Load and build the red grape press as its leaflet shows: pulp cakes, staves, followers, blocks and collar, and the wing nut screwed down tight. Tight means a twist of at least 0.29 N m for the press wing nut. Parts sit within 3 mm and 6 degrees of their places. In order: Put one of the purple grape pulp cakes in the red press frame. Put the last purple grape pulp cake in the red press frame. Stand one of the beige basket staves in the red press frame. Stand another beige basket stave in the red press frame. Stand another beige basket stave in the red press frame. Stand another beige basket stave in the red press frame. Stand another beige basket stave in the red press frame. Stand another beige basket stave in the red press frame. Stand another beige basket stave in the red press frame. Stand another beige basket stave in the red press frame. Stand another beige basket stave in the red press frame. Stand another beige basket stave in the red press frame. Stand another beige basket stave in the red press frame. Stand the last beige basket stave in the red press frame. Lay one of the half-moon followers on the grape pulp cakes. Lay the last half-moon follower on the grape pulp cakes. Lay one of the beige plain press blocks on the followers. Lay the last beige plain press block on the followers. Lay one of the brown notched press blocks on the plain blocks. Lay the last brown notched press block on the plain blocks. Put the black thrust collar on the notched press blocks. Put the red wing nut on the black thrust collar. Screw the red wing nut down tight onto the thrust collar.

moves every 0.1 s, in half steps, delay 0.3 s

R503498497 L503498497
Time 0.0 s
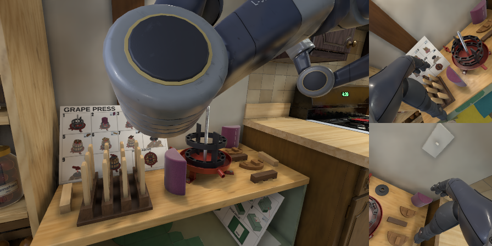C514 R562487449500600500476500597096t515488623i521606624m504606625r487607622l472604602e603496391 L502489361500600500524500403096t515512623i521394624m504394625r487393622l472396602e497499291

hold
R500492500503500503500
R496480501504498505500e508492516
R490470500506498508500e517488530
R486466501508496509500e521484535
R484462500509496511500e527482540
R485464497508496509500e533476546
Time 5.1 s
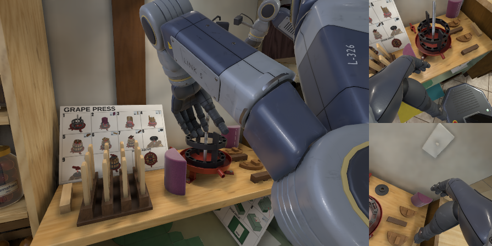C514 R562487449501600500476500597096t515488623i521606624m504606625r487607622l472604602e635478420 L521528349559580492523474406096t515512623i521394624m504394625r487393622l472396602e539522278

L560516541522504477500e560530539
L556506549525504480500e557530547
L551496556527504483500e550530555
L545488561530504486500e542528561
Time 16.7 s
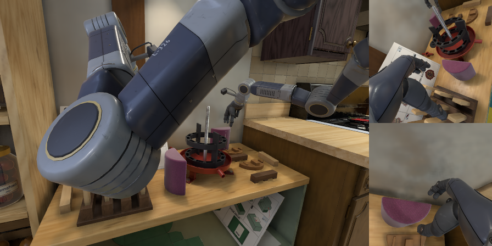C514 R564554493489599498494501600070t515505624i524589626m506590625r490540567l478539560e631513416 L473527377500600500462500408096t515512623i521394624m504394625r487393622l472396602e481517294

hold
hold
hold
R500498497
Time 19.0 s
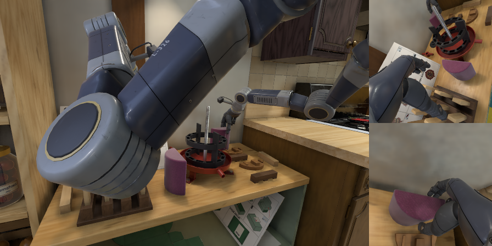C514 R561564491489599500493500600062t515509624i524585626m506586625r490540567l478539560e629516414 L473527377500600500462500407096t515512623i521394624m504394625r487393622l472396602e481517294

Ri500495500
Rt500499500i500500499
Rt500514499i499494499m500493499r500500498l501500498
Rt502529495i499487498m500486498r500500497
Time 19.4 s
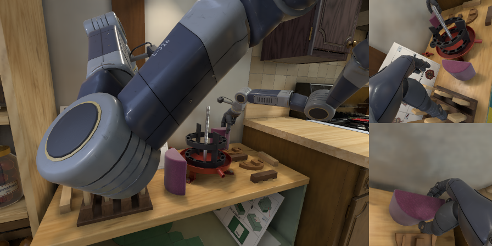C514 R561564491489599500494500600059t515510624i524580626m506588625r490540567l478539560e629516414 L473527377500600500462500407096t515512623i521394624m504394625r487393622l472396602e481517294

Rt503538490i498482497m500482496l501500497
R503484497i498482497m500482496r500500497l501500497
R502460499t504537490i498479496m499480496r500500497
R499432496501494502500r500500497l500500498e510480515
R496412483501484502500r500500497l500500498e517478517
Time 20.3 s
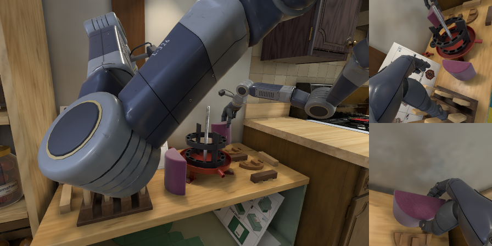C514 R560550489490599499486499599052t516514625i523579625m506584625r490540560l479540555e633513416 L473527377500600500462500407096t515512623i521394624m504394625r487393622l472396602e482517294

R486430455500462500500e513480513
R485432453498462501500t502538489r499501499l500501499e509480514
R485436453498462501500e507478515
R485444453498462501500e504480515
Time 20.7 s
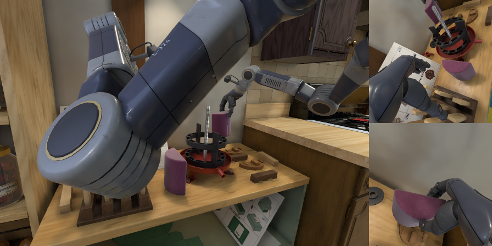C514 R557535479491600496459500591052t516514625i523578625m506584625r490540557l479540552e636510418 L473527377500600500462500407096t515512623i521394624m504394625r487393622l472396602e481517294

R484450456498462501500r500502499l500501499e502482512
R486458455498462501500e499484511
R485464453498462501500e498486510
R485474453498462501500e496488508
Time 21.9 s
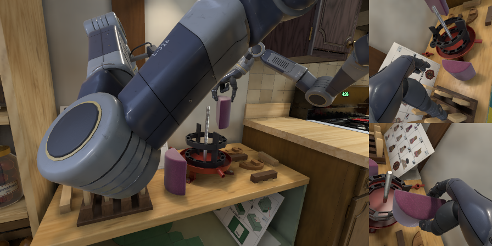C514 R546517449497599490404500527052t515514625i523578625m506584625r490543556l478542551e634504422 L473527377500600500462500407096t515512623i521394624m504394625r487393622l472396602e481517294

R462510454500472500500e471494506
R459512463498486501500e473496504
R469508479498496501500
R488502492
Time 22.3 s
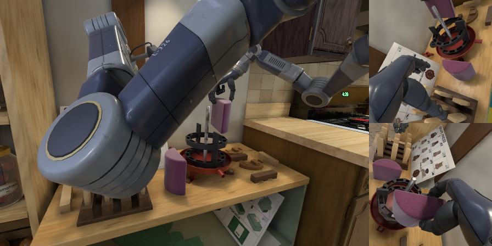C514 R540520439500599490400500500052t515514625i523578625m506584625r490543556l478542551e629504423 L473527377500600500462500407096t515512623i521394624m504394625r487393622l472396602e481517294

R500496497500500500500
R504494499
hold
hold
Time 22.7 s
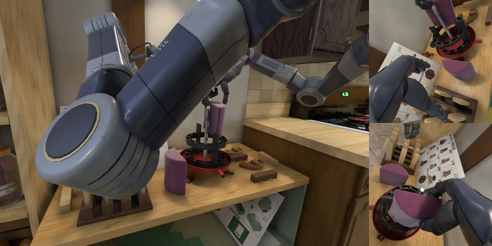C514 R534522435500599489400500496052t515514625i523578625m506584625r490543556l478542551e627504423 L473527377500600500462500408096t515512623i521394624m504394625r487393622l472396602e481517294

R499498498492496499500
R495502497484494500500
R493504498482494500500
R494504499483494498500
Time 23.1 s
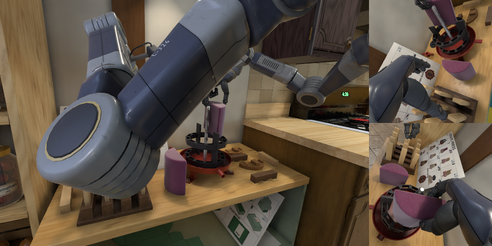C514 R534522435501599489400500496052t515514625i523578625m506584625r490543556l478542551e626504423 L473527377500600500462500408096t515512623i521394624m504394625r487393622l472396602e481517294

R497502500489496499500
R502502499
hold
hold
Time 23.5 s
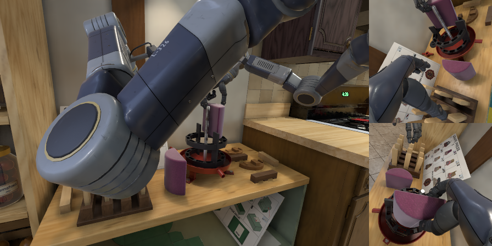C514 R533524435503597477400500491052t515514625i523578625m506584625r490543556l478542551e622504423 L473527377500600500462500407096t515512623i521394624m504394625r487393622l472396602e481517294

R503494497
hold
hold
hold
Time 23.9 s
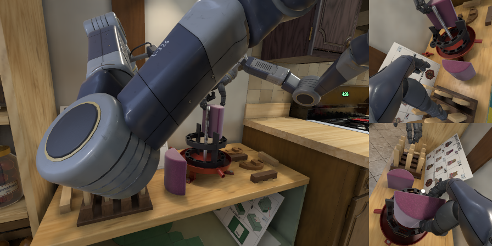C514 R533525435502597476400500491052t515514625i523578625m506584625r490543556l478542551e622504423 L473527377500600500462500407096t515512623i521394624m504394625r487393622l472396602e481517294

R504496499
R504498499
R503502497
R503506497
R503508497
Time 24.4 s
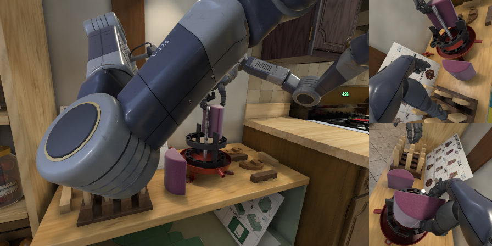C514 R533525435502597476400500491052t515514625i523578625m506584625r490543556l478542551e622504423 L473527377500600500462500407096t515512623i521394624m504394625r487393622l472396602e481517294

R503508500
R503504500
R503498497
hold
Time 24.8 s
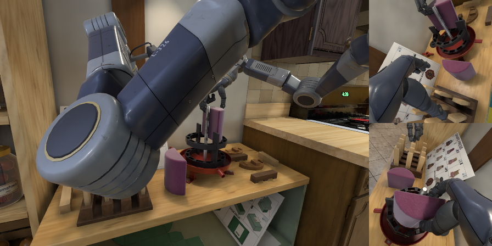C514 R533528435503597476400500491052t515514625i523578625m506584625r490543556l478542551e623505422 L473527377500600500462500407096t515512623i521394624m504394625r487393622l472396602e481517294

hold
Rt502538489m500482497
hold
R502500499
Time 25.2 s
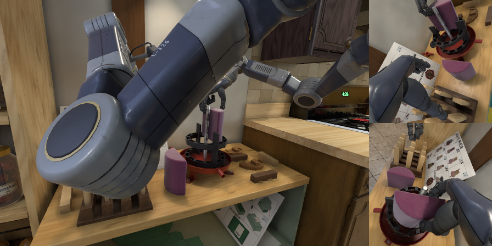C514 R533528435502597476400500491052t515514625i523578625m506584625r490543556l478542551e623506422 L473527377500600500462500408096t515512623i521394624m504394625r487393622l472396602e481517294

R502508499
R503524497500500500500
R504538499
R504546499
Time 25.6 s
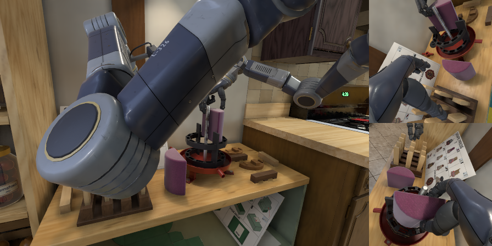C514 R532529435502597476400500491052t514514624i523578625m506584625r490543556l478542551e623506422 L473527377500600500462500408096t515512623i521394624m504394625r487393622l472396602e481517294

R504546499e505516488
R503542497e505512491
R502532499e502510490
R502524499e501508492
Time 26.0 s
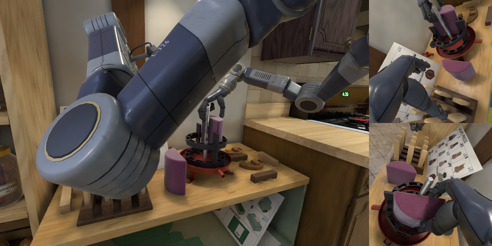C514 R533540435503597476400500491052t514514624i523578625m506584625r490543556l478542551e624510419 L473527377500600500462500407096t515512623i521394624m504394625r487393622l472396602e481517294

R503520497e501506494
R504514499500500500500
hold
Rt505537489
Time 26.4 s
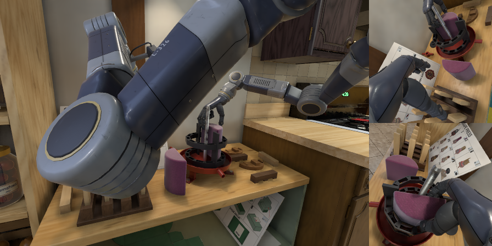C514 R533547435503597476400500491052t514514624i523578625m506584625r490543556l478542551e624513417 L473527377500600500462500407096t515512623i521394624m504394625r487393622l472396602e481517294

hold
hold
R503502497
R503510497
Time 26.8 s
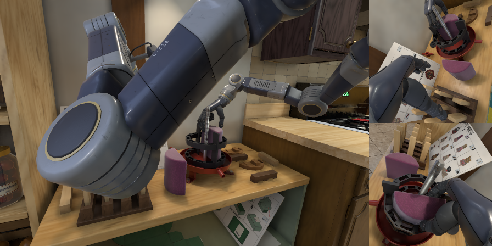C514 R533548435502597476400500491052t515514624i523579625m506584625r490543556l478542551e624513416 L473527377500600500462500407096t515512623i521394624m504394625r487393622l472396602e481517294

R502510499
R502506499
R503504497
R503502497
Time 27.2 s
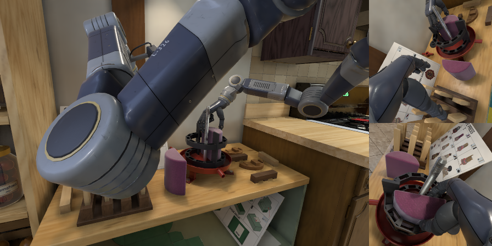C514 R533551435502597476400500491052t515514624i523579625m506584625r490543556l478542551e624514416 L473527377500600500462500407096t515512623i521394624m504394625r487393622l472396602e481517294

hold
R503498500
hold
hold
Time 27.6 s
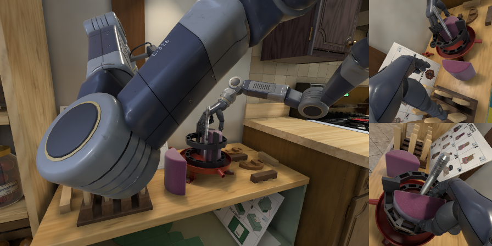C514 R533552435502597476400500491052t515514624i524579625m506584625r490543556l478542551e624514415 L473527377500600500462500407096t515512623i521394624m504394625r487393622l472396602e481517294

R502500499500500500500t501520497i499489499m500491499 L502474499500498500500
Rt499500500i499500500m500499500 L502446499500496500500
R503498500t500499500i500502500m500501500 L503422500500490500500
Rt500498500i500503500m500503500 L504408502500482500500
Rt500497500i500504500m500504500 L504402502500476500500e449438511
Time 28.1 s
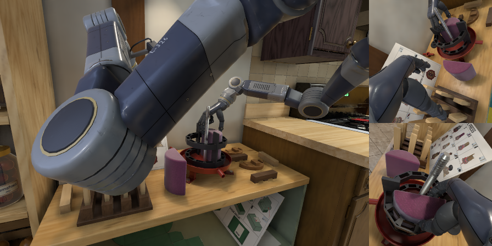C514 R533552435502597477400500491054t516513625i524579626m506584625r490543556l478542551e624514415 L473522377500600500463500407096t515512623i521394624m504394625r487393622l472396602e478514294

Rt500491499i500507500m500508500r500499502l500499501 L504404502501474502500e452432508
Rt500489499i500509500m500510500r500497503l501498505 L506420501500478500500
Rt500492500m500505500r500498506l500498503 L506444501500484500500
Rt500497500m500499500r500499504l501498505 L503470500500490500500
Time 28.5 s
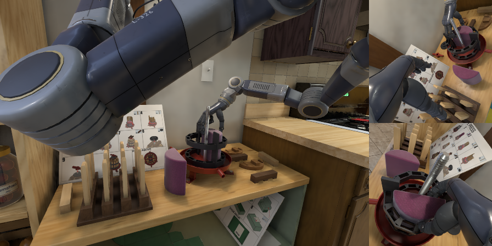C514 R533552435502597476400500491063t515509624i523584626m506589625r490543556l478542551e624514415 L473501378500600500479500402096t515512623i521394624m504394625r487393622l472396602e468502296

R503496497m500496500r500500503l500499504
R503478497t500502500r500500502l501499504
R497458497r500500502
R473454496503492500500r500500502l501500502
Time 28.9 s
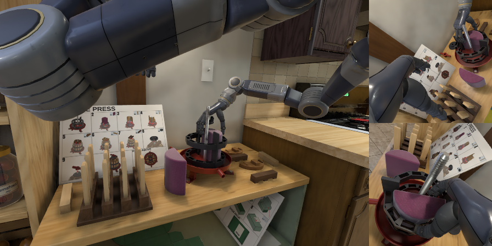C514 R533551435502597476400500491075t515501624i524591626m506593625r490540562l478539557e624514415 L473494378500600500487500401096t515512623i521394624m504394625r487393622l472396602e464496298

R446462490504482499500r500500502l500500501
R421476482504472499500r500500502
R407490475506468498500r500500502
R408500464507466499500
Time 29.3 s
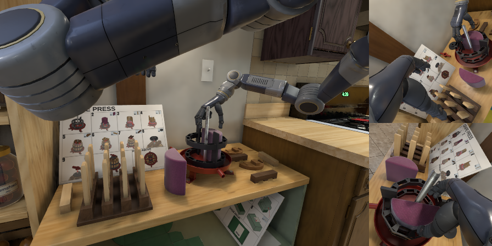C514 R527543434504598478401501484074t515502624i524591626m506592625r490540564l479539559e618509419 L473494378500600500487500401096t515512623i521394624m504394625r487393622l472396602e465496298

R418504454508464501500e399450485
R430510444507464502500
R441514435507466502500
R454522422507466502500
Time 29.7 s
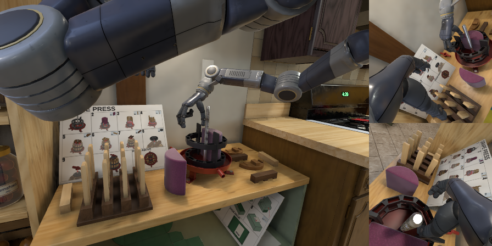C514 R507543427510598484409503459074t515502624i524591626m506592625r490540566l478539559e595498418 L473494378500600500487500401096t515512623i521394624m504394625r487393622l472396602e465496298

R463526414507464502500
R475530409507466502500
R484530412507472502500
R494526427504478502500
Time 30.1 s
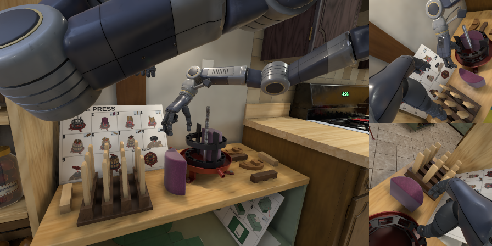C514 R495548411513599492423505437074t515502624i524591626m506592625r490540566l478539559e580494410 L473494378500600500487500401096t515512623i521394624m504394625r487393622l472396602e465496298

R498518447501484502500
R500510472501492502500
hold
hold
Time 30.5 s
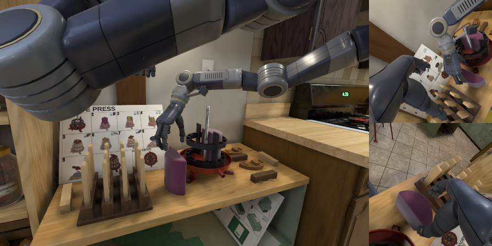C514 R493553395513599498435507424074t515502624i524591626m506592625r490540566l478539559e575497404 L473494378500600500487500401096t515512623i521394624m504394625r487393622l472396602e465496298

hold
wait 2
R506498498 L502498496
hold
R504498499
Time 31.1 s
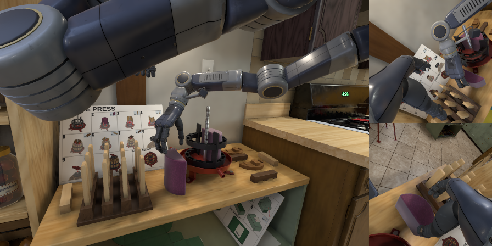C514 R492554395512599498436507424074t515502624i524591626m506592625r490540566l478539559e575497403 L473494378500600500487500401096t515512623i521394624m504394625r487393622l472396602e465496298

hold
hold
R503518500
R503540500
R502546499
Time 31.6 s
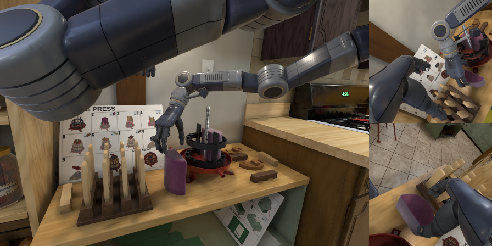C514 R493554394512599498436507424074t515502624i524591626m506592625r490540566l478539559e576497403 L473494378500600500487500401096t515512623i521394624m504394625r487393622l472396602e465496298

R503538497
R503520497
R504506499
hold
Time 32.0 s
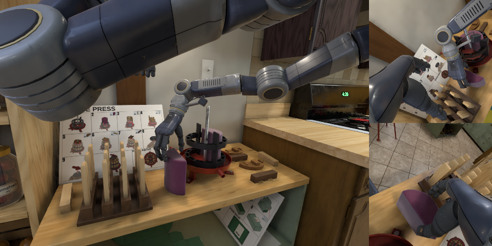C514 R492563395513599498436507424074t515502624i524591626m506592625r490540566l478539559e574499400 L473494378500600500487500401096t515512623i521394624m504394625r487393622l472396602e465496298

hold
Rt500506500i500496500m500495500
hold
Rt500506500i500496500m500495500
Rt500505500i500496500m500495500
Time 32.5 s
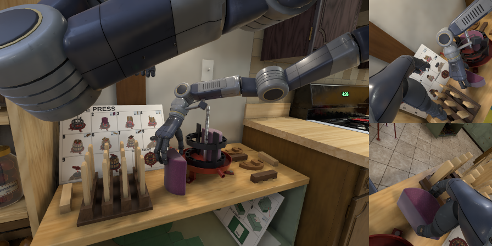C514 R493564395512599498436507424073t515503624i524591626m506591625r490540566l478539559e574499400 L473494378500600500487500401096t515512623i521394624m504394625r487393622l472396602e465496298

Rt500505500i500496500m500495500
Rt499500500i500501500m500495500
Ri500501500m500495500
Rm500495500
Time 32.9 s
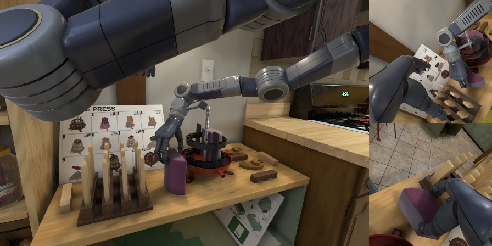C514 R492564395512599498436507424062t515509624i524587625m506585625r490540566l478539559e574499400 L473494378500600500487500401096t515512623i521394624m504394625r487393622l472396602e465496298

Rt500509500i500496500m500497499r500500499
Rt501524498i499489500m500491498r500500497l500501498
Rt503537493i499482499m500485496l501500497
Rt502538491i499481498m500482495r500500497l501501497
R503486497500498500500t502538490i499479498m500481495r500500497l501501498
R503464497m500480495r500500497l501501498e501486514
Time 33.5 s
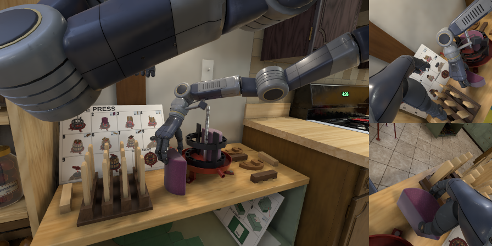C514 R493564395512599498436507424057t516512625i523586626m506581625r490540564l478539558e574499400 L473494378500600500487500401096t515512623i521394624m504394625r487393622l472396602e465496298

R501438502r500500497l500500498
R504418505r500500497l500500498
R510410510
R515404519t504537490r500501497l500501498
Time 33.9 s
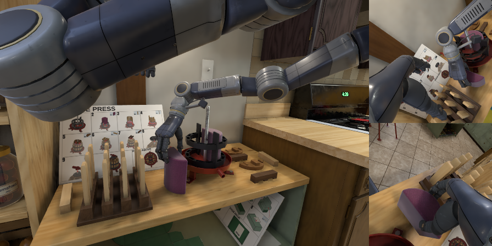C514 R493560395513599498436507423055t514513625i524585626m506581625r490540561l479540555e575497403 L472494378500600500487500401096t515512623i521394624m504394625r487393622l472396602e465496298

R520402525
R520398528e510458528
R523402531t505537490r499501499l500501498e507452528
R525404537
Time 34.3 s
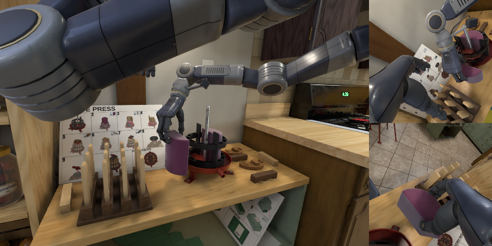C514 R494541398512599499436507423055t514513625i524585626m506581625r490541558l479541553e578492409 L473494378500600500487500401096t515512623i521394624m504394625r487393622l472396602e465496298

R531418547
R538442559500500500500r500502499
R548476564
R557508559
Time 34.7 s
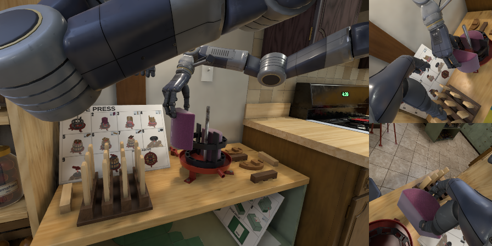C514 R499521406512599498436507423055t515513625i524585626m506581625r490542557l478542551e581483415 L473494378500600500487500401096t515512623i521394624m504394625r487393622l472396602e465496298

R557526547
R549522532
R533510515 L503498497
R515500503
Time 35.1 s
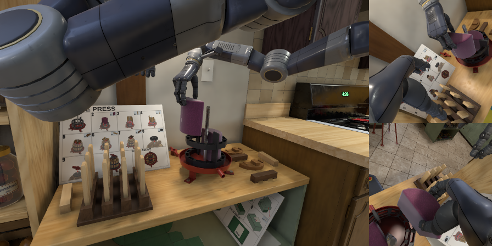C514 R509519420512599498436507423055t515513625i524585626m506581625r490543556l478542551e589485420 L473494378500600500487500401096t515512623i521394624m504394625r487393622l472396602e465496298

hold
hold
hold
R513500503497504497500
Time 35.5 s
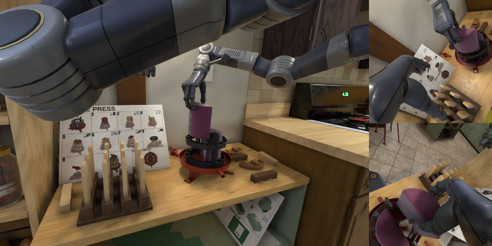C514 R514522423512599498436507423055t516513625i524585626m506581625r490543556l478542551e592487421 L473494378500600500487500401096t515512623i521394624m504394625r487393622l472396602e465496298

R519506508495508494500
R515506506496508495500
R507502499e503496503
R503498497
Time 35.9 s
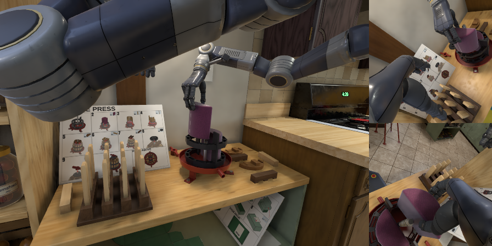C514 R515523424514599497435507424055t516513625i524585626m506581625r490543556l478542551e593488422 L473494378500600500487500401096t515512623i521394624m504394625r487393622l472396602e465496298

hold
hold
hold
R503496497
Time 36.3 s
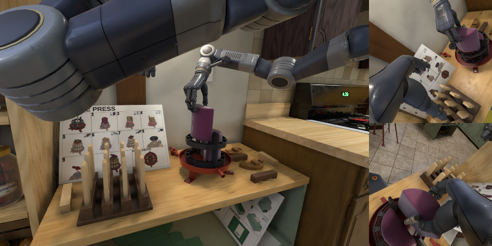C514 R517524424515599495433507426055t516513625i524585626m506581625r490543556l478542551e594488422 L473494378500600500487500401096t515512623i521394624m504394625r487393622l472396602e465496298

R503500497
R503502497
R503504497
R503508497
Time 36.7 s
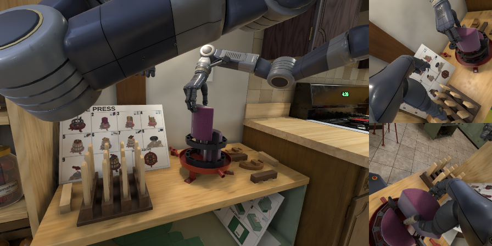C514 R517524424515599495433507426055t516513625i524585626m506581625r490543556l478542551e594488422 L473494378500600500487500401096t515512623i521394624m504394625r487393622l472396602e465496298

R503510497
R503504497t505537489i497479497
hold
hold
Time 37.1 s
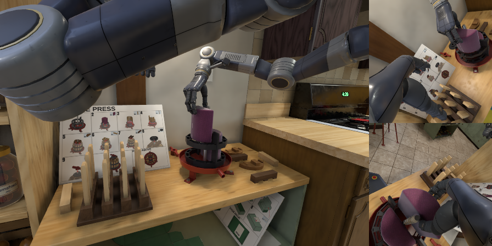C514 R516527424515599495433507426055t516513625i524585626m506581625r490543556l478542551e594490422 L473494378500600500487500401096t515512623i521394624m504394625r487393622l472396602e465496298

R504504499503498500500
R504516499
R504532499
R503542497
